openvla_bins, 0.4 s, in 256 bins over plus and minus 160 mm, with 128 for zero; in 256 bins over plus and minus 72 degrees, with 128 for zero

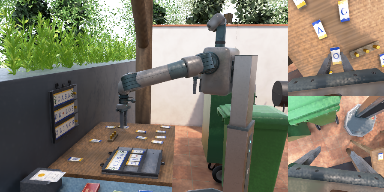R 479 -38 2079, -2 98 18, -56 14 -82, 128. L -148 215 1682, -2 98 18, -40 16 -90, 37. Base. Camera 1367, 1 -98 -18

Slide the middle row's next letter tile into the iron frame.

128 128 127 128 128 128 255 156 141 58 128 120 127 0 128 128 128
